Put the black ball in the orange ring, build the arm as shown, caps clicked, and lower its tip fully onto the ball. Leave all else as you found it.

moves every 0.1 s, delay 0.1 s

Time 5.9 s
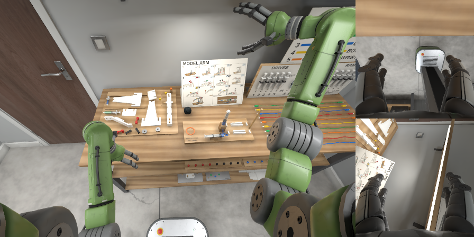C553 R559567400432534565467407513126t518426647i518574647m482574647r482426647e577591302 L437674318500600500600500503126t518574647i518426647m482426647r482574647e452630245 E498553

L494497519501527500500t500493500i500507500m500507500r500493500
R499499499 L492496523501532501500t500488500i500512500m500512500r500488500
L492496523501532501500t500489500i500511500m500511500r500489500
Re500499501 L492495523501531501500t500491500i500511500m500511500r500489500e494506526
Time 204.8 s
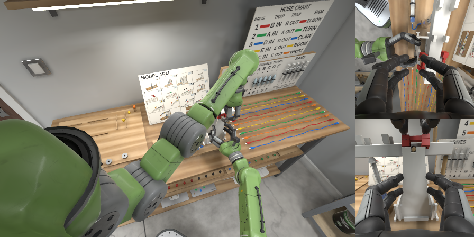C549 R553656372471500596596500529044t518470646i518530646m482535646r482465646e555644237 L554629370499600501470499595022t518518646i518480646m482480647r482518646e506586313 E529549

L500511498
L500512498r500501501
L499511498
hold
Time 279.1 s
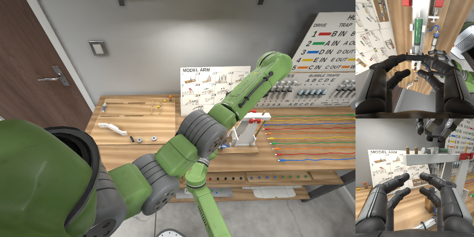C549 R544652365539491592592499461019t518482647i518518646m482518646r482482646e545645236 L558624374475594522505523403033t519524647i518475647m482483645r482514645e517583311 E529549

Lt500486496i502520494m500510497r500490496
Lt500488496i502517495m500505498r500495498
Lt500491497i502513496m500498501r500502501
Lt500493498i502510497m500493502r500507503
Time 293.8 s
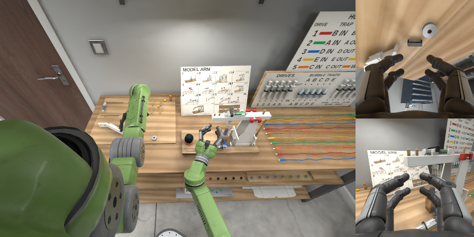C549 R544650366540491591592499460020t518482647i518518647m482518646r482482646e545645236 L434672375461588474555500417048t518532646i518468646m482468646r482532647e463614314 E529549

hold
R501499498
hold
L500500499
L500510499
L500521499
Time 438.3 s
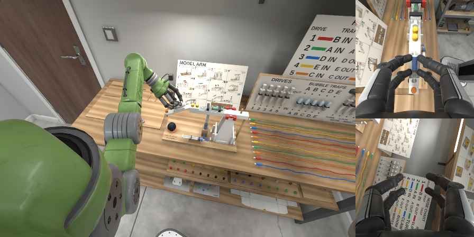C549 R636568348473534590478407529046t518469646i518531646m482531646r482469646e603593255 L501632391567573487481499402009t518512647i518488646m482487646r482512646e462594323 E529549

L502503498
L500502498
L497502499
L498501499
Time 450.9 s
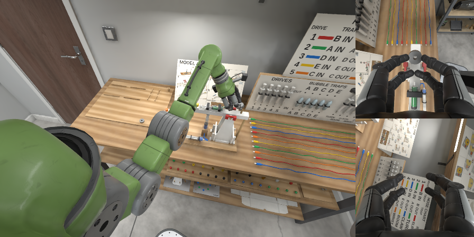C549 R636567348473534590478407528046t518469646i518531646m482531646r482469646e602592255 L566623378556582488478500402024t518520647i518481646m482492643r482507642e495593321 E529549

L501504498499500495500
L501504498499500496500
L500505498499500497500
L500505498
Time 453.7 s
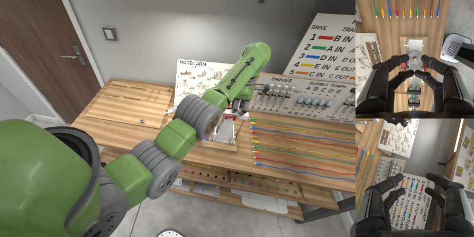C549 R636567348473534590478407528046t518469646i518531646m482531646r482469646e602592255 L569629377505600499478500403024t518520647i518481646m482492643r482507642e514578321 E529549

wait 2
Lt500495498i500509497
Lt500499500i500502500
Lt500501500i500499500m500499500r500501500
Lt500501500i500498500m500498500r500502500
Lt500502499i500498499m500497500r500503500
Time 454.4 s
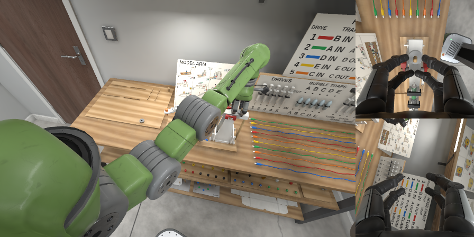C549 R636567348473534590478407528046t518469646i518531646m482531646r482469646e602592255 L569629378505600499478500403026t518521647i518480647m482492643r482507642e514579321 E529549

Li500498499m500497500r500503500
Lt500506500i500494500m500489502r500512502
Lm500486503r500515503
Lm500487503r500514503
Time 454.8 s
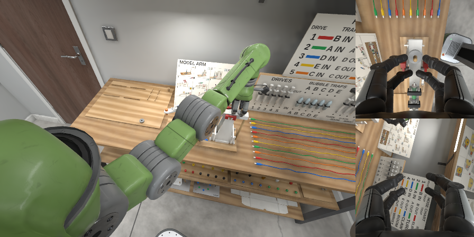C549 R636567348473534590478407528046t518469646i518531646m482531646r482469646e602592255 L569629378505600499478500403032t518524646i518477646m482487643r482512643e514579321 E529549

Lm500491502r500509502
Lr500505501
Li500499500m500497501r500503501
hold
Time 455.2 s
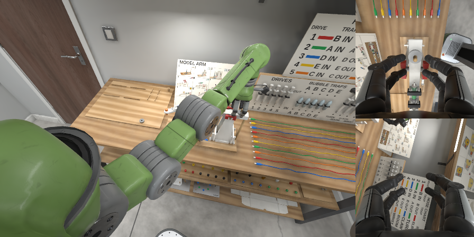C549 R636567348473534590478407528046t518469646i518531646m482531646r482469646e602592255 L569629378505600499478500403039t518528647i518473647m482474646r482526646e514579321 E529549

hold
hold
Lr500501500
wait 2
L494481500500499500500t500501500i500499500m500499500r500502501e500492503
L487464503500496500500e497483506
Re501501503 L469466511500488500500r500501500e486485506
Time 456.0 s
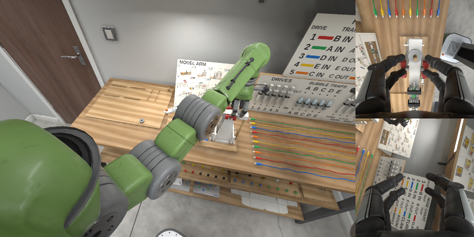C549 R636567348473534590478407528046t518469646i518531646m482531646r482469646e602592255 L568626378505600499478500402040t518528647i518472647m482472647r482528646e514578321 E529549

L449480518500481501500m500499500e476496507
L440489522500478501500e472503508
L439492524501477501500
L440497523500478501500
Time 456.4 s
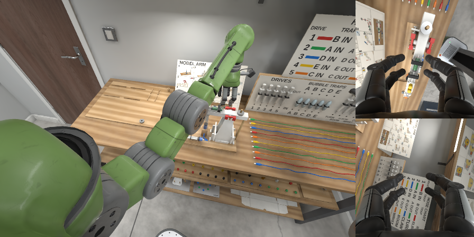C549 R636567348473534590478407528046t518469646i518531646m482531646r482469646e602593255 L550616385505600501502501400042t518529647i518471647m482471647r482529647e505576323 E529549

L440501522500478501500
L441505522500478501500
Re501498501 L441509522501478501500e474509510
Re500497501 L442513522501479501500e475513511
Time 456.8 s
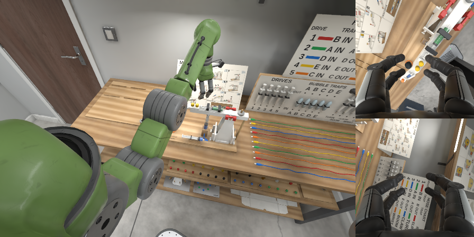C549 R636567348473534590478407528046t518469646i518531646m482531646r482469646e603593255 L525617395503600503536501407042t518529647i518471647m482471647r482529647e492576326 E529549

L443518522500479500500
L445521521500479500500
L446525519500478500500
L447528518501477500500
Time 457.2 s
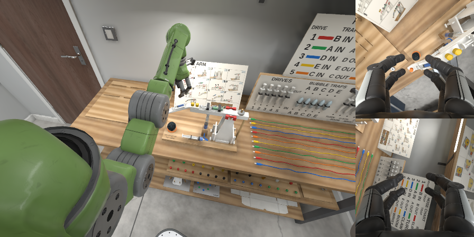C549 R636567348473534590478407528046t518469646i518531646m482531646r482469646e603592255 L500624405502600503564501423042t518529647i518471647m482471647r482529647e481580330 E529549

L449531516501477500500
L451535512500476500500
L452538509500474500500
L453541504500473500500
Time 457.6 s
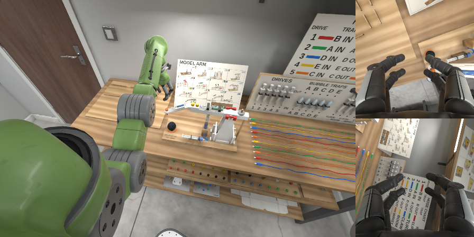C549 R636567348473534590478407528046t518469646i518531646m482531646r482469646e603592254 L478638412502600503586500450042t518529647i518471647m482471647r482529647e470586334 E529549

L456543499500471500500
L460546492499470500500
L463547485499469500500
L468544481499471501500
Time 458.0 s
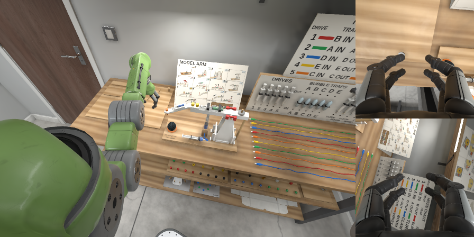C549 R636567348473534590478407529046t518469646i518531646m482531646r482469646e603592254 L459657412501600502600499491042t518529647i518471647m482471647r482529647e461593334 E529549

L474537480499475501500
L485523486500484501500
L495509493500493500500
L499501497500498500500
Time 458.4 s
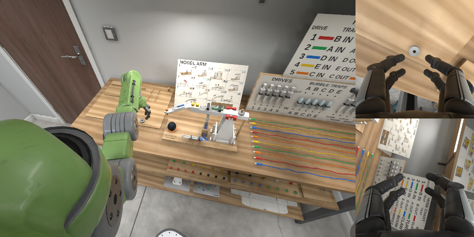C549 R636567348473534590478407528046t518469646i518531646m482531646r482469646e603592255 L448673406500600500596500527042t518529647i518471647m482471647r482529647e457601329 E529549

hold
hold
L500499499
hold
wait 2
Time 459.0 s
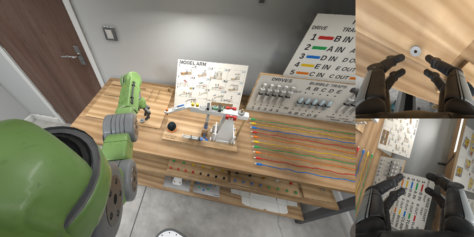C549 R636567348473534590478407529046t518469646i518531646m482531646r482469646e603592255 L447673405500600500596500529042t518529647i518471647m482471647r482529647e457601329 E529549

hold
L501499498
hold
L501499499
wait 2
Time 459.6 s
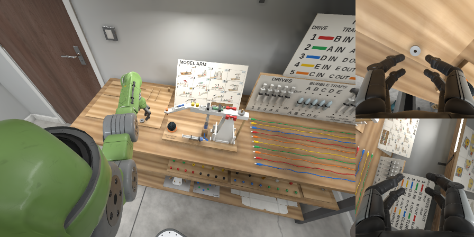C549 R636567348473534590478407529046t518469646i518531646m482531646r482469646e603592255 L448673405500600500596500529042t518529647i518471647m482471647r482529647e457601329 E529549

hold
L500511499
L500522499
L500526499
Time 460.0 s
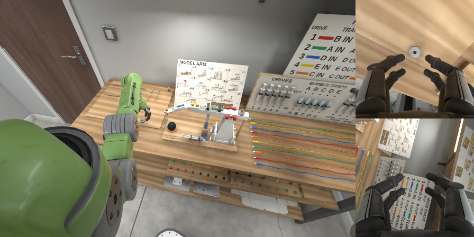C549 R636567348473534590478407528046t518469646i518531646m482531646r482469646e603592255 L448677405500600499596500529042t518529647i518471647m482471647r482529647e457602329 E529549

L500522500
L500513499
L500503499
hold
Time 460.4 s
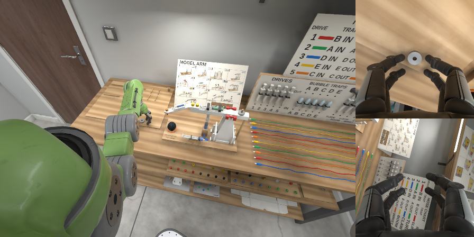C549 R636567348473534590478407529046t518469646i518531646m482531646r482469646e603592254 L448684406500600500596500529042t518529647i518472646m482471647r482529647e457604331 E529549

hold
Lt500497500i500502500m500503500r500497500
Lt500492500i500508500m500509500r500492500
Lt500499500i500502500m500502500r500498500
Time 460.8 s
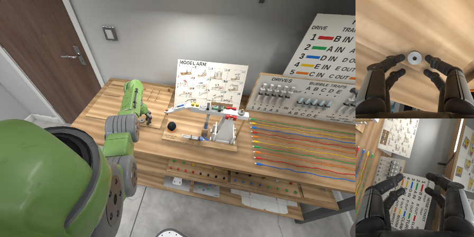C549 R636567348473534590478407528046t518469646i518531646m482531646r482469646e603592255 L448684406500600500596500529040t518528647i518472646m482472647r482528646e457605331 E529549

Lt500495498i500508498m500508498r500492498
Lt500491497i500513496m500512496r500487496
L500500498i500513497
Li500509498r500492498
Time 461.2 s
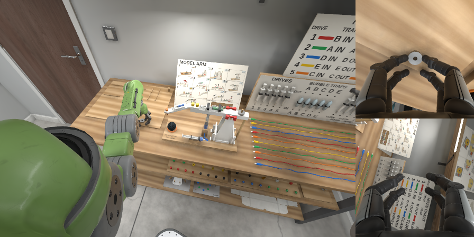C549 R636567348473534590478407529046t518469646i518531646m482531646r482469646e603592255 L448685406500600500596500529025t518521645i518480645m482483644r482517644e457605330 E529549

Lt500493499i500509498m500504499r500496500
Li500510498
Lm500502500r500498500
Lt500492498i500511497m500502500r500498500
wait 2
L501484499
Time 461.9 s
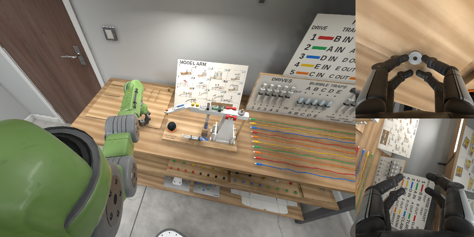C549 R636567348473534590478407528046t518469646i518531646m482531646r482469646e603592255 L448684406500600500596500529024t518521646i518480646m482490643r482510643e457605330 E529549

L503469501500502499500
L516463510501510496500
L529465517501519492500
L539467521502525489500
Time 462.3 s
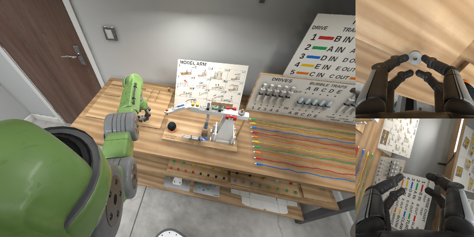C549 R636567348473534590478407529046t518469646i518531646m482531646r482469646e603592255 L451675407503600500597497522024t518520646i518480646m482491643r482510643e457601331 E529549

L545469521503527488500
L547469516504526488500
L549468510505525489500
L549468504505523490500
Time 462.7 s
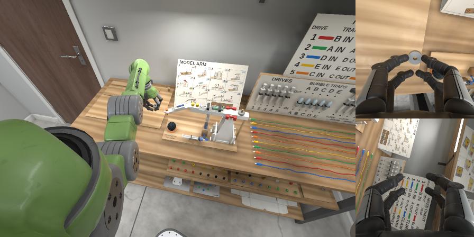C549 R636567348474534590478407529046t518469646i518531646m482531646r482469646e603592254 L470661416519598500597481484024t518520646i518480646m482491643r482510643e461590339 E529549

L550467500505522490500
L550468496505521491500
L550469493506519492500
L550469490506518492500
